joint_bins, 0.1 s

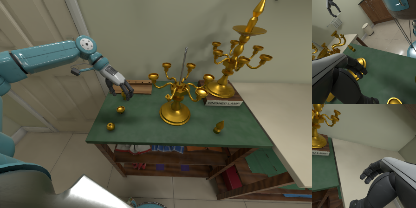R joints 126 76 -83 127 79 -94 75, 455 -332 295, 5 12 -99, 91 -41 0, 52, tips 15 13 124, 24 80 125, 6 80 125. L joints 103 75 -94 94 128 -73 -73, 463 350 135, 2 -4 -100, -9 100 -4, 60, tips 15 -9 124, 24 -84 125, 6 -84 125. Torso joints 237. Base. Camera 170 34 492, 63 30 -72, 43 -90 0

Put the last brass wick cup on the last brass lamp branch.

129 128 129 128 129 127 128 139 128 128 128 128 128 128 128 128 128 128 126 120 119 132 128 123 160 128 128 128 128 128 128 128 128 128 127 128 128 128
